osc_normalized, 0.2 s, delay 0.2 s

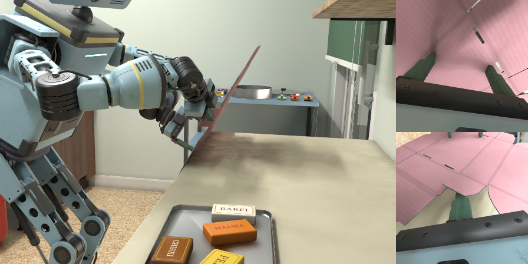R 592 -166 947, 19 75 -63, 16 61 77, 0. L 522 64 831, 88 1 -48, 37 61 70, 100. Base. Camera 799 -1396 1168, -19 96 -21, 98 20 2

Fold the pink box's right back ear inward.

[-0.060, 0.177, 0.033, -0.134, -0.060, -0.129, 1.00, 0.000, 0.000, 0.000, 0.000, 0.000, 0.000, -0.82, 0.000, 0.000, 0.000]
